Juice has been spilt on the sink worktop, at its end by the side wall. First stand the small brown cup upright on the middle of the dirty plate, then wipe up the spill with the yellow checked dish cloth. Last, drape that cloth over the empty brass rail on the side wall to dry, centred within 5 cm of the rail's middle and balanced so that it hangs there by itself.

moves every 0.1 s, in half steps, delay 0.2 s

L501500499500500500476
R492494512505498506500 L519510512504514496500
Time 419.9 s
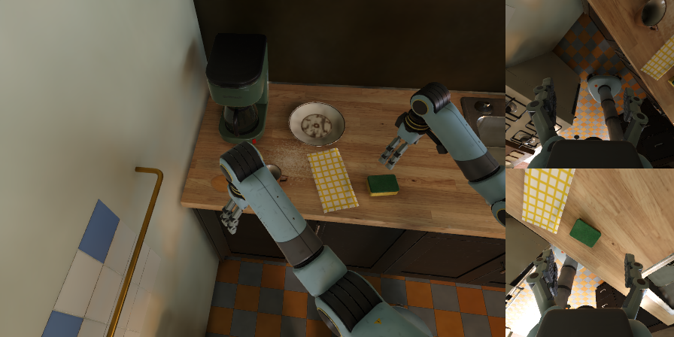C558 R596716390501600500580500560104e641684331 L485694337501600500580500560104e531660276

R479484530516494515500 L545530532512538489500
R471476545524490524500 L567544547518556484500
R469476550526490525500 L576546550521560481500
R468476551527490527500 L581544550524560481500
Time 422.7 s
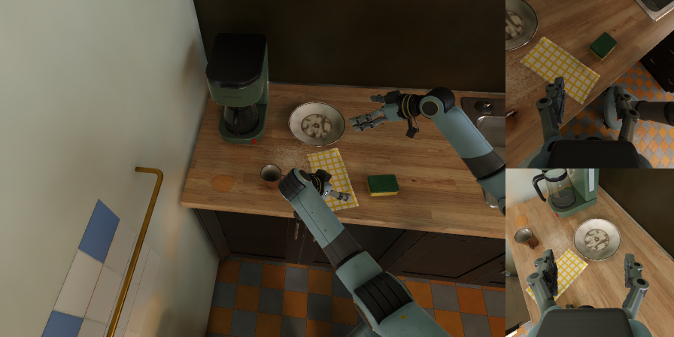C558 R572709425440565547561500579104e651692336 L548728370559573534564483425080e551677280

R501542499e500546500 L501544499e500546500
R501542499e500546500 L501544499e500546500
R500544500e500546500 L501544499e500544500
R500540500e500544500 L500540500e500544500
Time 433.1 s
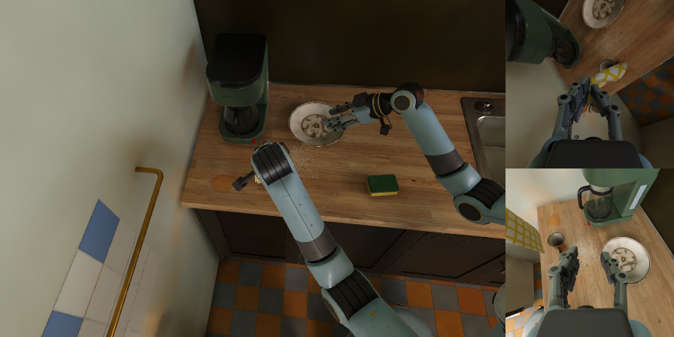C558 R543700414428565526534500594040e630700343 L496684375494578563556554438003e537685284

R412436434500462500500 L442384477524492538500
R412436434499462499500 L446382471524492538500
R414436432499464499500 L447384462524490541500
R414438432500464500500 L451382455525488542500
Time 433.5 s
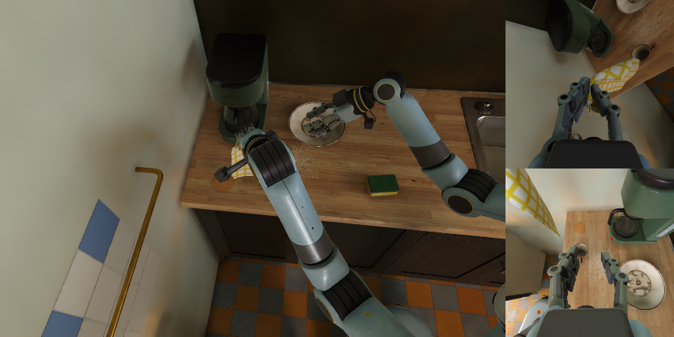C558 R526688401424565507509500600040e617688343 L484661372474563573543576450003e533681284

R421440437500466500500 L458392451524488541500
R451460458500478500500 L475428466516492526500
R482482484 L491472487
hold
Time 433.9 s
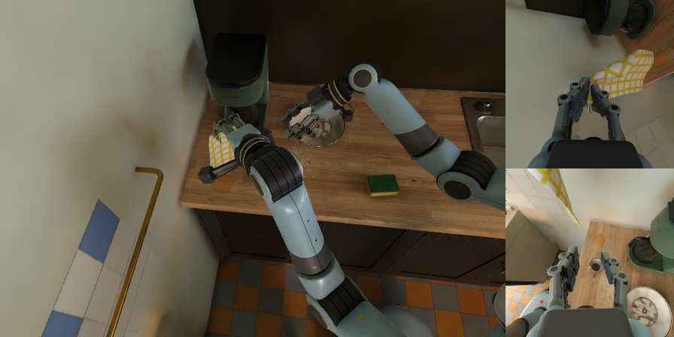C558 R509676388425566488485500599040e607670344 L475639363454541579523591466003e529681282

hold
hold
hold
hold
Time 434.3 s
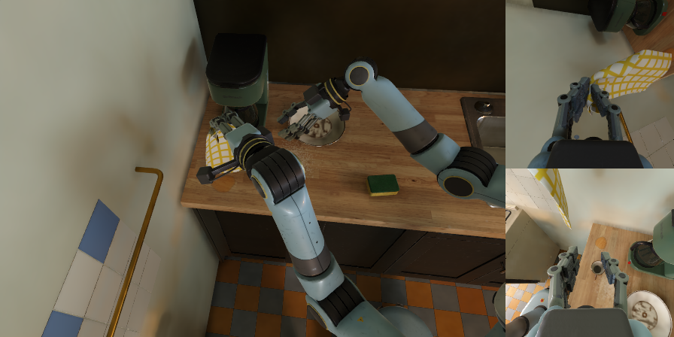C558 R508675387425565488484500599040e606666344 L474637363452539579521592467003e528681281

L502500496
R500500500 L502500496500500503500
hold
R500498497
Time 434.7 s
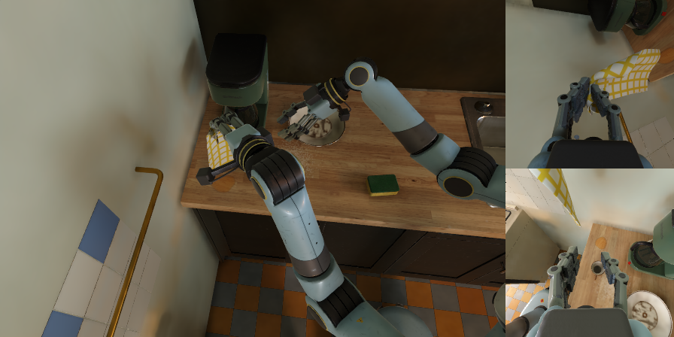C558 R508675387425565488484500599040e606666344 L474637362452539579521592467003e528681281

hold
L500498500
hold
R501502499 L501502499
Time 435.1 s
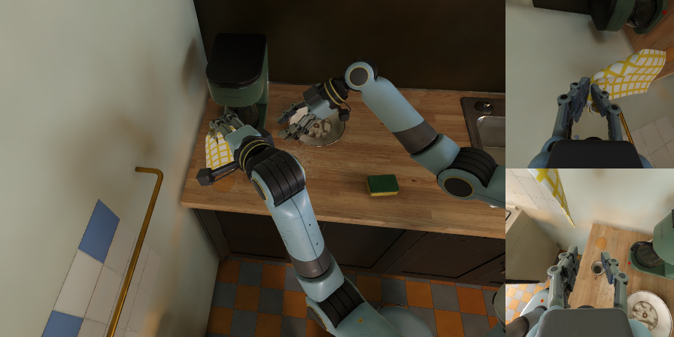C558 R508675387425565488484500599040e605666344 L474637362452538579520592467003e528681281

R501510499e500510500 L501510499e499510499
R500520500e500522500 L501520499e497522500
R500530500e499534501 L500530500e496532501
R500538500e499542501 L500540500e496540501
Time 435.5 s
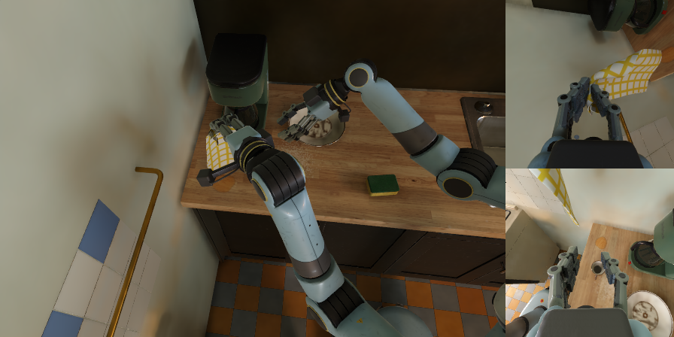C558 R508677387425565488484500599040e606667344 L474639362452538579520592467003e529682281

R501546499e500548500 L500546500e499546499
R501556499e501552499 L501554499e502554496
R501552499e500550500 L501550499e500550497
R500544500e500546500 L501546499e499546499
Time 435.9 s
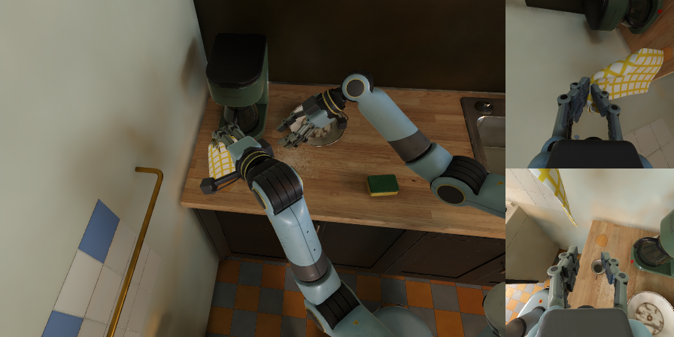C558 R508686387425566488484500599040e605675344 L474648362452539579520592467003e528690281

R500536500e499542501 L501538499e497540503
R501540499e499544501 L501540499e497542503
R501540499e499546501 L501540499e497542503
R501542499e499548501 L500542500e497544503
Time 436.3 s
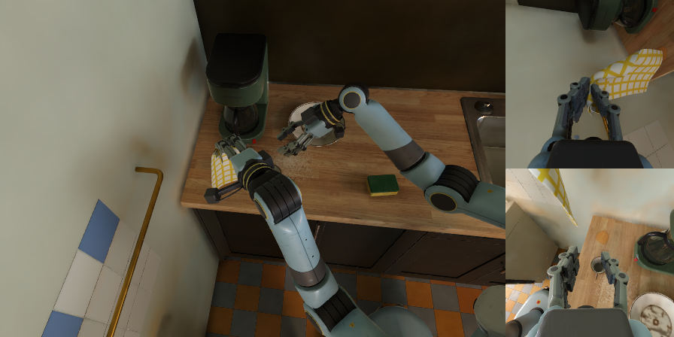C558 R508695387425565488484500599040e605685344 L474657362452539579520592467003e529700281

R500544500e499548501 L500544500e497546503
R501544499e499548501 L501544499e497546503
R500542500e499546501 L501542499e497544503
R500542497e499548501 L501544499e497544503
